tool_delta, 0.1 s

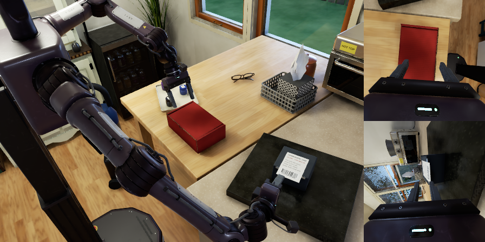R 229 743 541, 56 24 79, -14 97 -20, 26. L -69 711 977, 23 91 -35, -83 -1 -56, 82. Base. Camera 887, -7 64 76, 99 10 0

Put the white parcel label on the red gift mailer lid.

R504506516 L500500500 B500500500
